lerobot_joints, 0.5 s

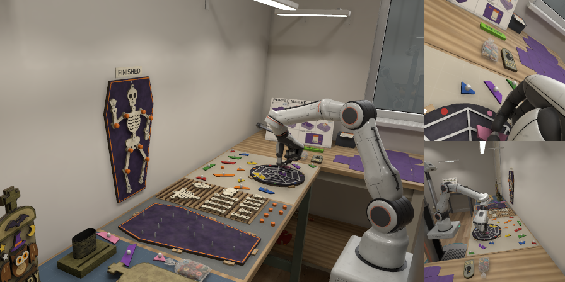R joints 21 24 86 -63 84 74, 583 -342 37, 0 1 -100, -27 -96 -1, 0, tips 24 52 154, 26 80 156, 9 64 89, -15 61 79, -31 60 72. Torso joints 306. Base. Camera -26 1282 641, 52 -81 -28, -83 -56 5
{"j1.pos": 21.3, "j2.pos": 23.9, "j3.pos": 86.2, "j4.pos": -63.2, "j5.pos": 84.1, "j6.pos": 73.7, "grip.pos": 0, "thumb_x.pos": 24.4, "thumb_y.pos": 52.2, "thumb_z.pos": 154.2, "index_x.pos": 26.0, "index_y.pos": 80.4, "index_z.pos": 156.0, "middle_x.pos": 9.4, "middle_y.pos": 64.0, "middle_z.pos": 88.7, "ring_x.pos": -14.8, "ring_y.pos": 61.2, "ring_z.pos": 79.3, "little_x.pos": -31.4, "little_y.pos": 59.7, "little_z.pos": 72.2, "t1.pos": 305.9, "forward.pos": 0.0, "left.pos": 0.0, "turn_left.pos": 0.0}

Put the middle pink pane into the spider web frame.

{"j1.pos": 21.5, "j2.pos": 24.0, "j3.pos": 87.1, "j4.pos": -62.2, "j5.pos": 82.3, "j6.pos": 75.0, "grip.pos": 0, "thumb_x.pos": 24.7, "thumb_y.pos": 56.0, "thumb_z.pos": 152.9, "index_x.pos": 26.6, "index_y.pos": 76.9, "index_z.pos": 154.2, "middle_x.pos": 9.4, "middle_y.pos": 64.0, "middle_z.pos": 88.6, "ring_x.pos": -15.1, "ring_y.pos": 61.7, "ring_z.pos": 78.9, "little_x.pos": -30.8, "little_y.pos": 59.7, "little_z.pos": 72.3, "t1.pos": 305.9, "forward.pos": 0.0, "left.pos": 0.0, "turn_left.pos": 0.0}
